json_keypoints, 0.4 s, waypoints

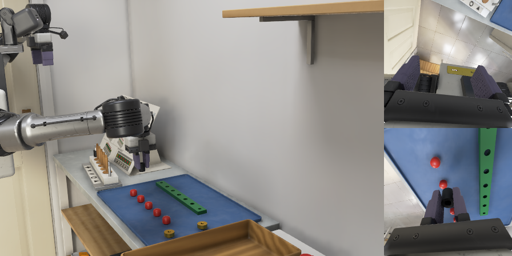R 473 -264 126, 0 0 -100, 97 -23 0, 20. L 309 140 469, 0 0 -100, 0 -100 0, 94. Base. Camera -292 -1592 596, 58 78 -22, 80 -60 -3
{"right": {"points": [472.5, -263.6, 246.4, 453.4, -259.7, 126.3, 492.4, -268.7, 126.5]}, "left": {"points": [309.0, 140.1, 588.5, 309.0, 83.1, 468.5, 309.0, 197.1, 468.6]}, "base": [0.0, 0.0, 0.000]}

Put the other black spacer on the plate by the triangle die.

{"right": {"points": [446.1, -105.7, 258.6, 436.7, -103.4, 138.6, 456.0, -108.7, 138.6]}, "left": {"points": [309.2, 140.3, 588.3, 309.2, 83.3, 468.3, 309.2, 197.3, 468.3]}}
